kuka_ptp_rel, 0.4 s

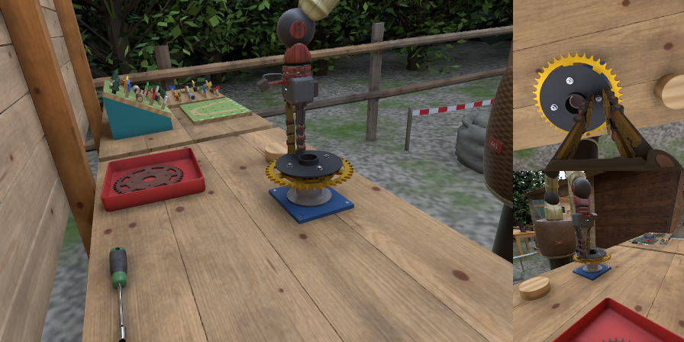R joints -7 38 31 67 0 43 169, 710 78 126, 1 -1 -100, 31 -95 1, 19. Torso joints 391. Base. Camera 715 882 435, 12 -90 -41, -99 -10 -8

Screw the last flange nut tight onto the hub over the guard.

PTP_REL {A1 0.12, A2 -0.04, A3 0.00, A4 0.15, A5 0.15, A6 -0.15, A7 -28.24}
